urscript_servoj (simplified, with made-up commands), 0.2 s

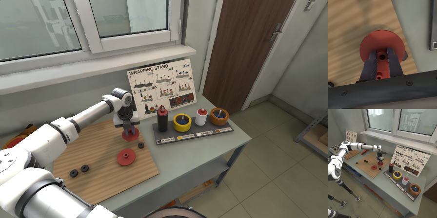R joints -84 93 97 103 89 82 137, 667 273 84, 2 0 -100, 40 -92 0, 21. Torso joints 581. Base. Camera 252 17 659, 72 15 -67, 20 -98 0
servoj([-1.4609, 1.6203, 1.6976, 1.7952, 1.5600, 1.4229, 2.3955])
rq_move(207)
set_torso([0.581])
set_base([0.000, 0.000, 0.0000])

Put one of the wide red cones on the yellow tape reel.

servoj([-1.4375, 1.6539, 1.6652, 1.9159, 1.5311, 1.4427, 2.2549])
rq_move(219)
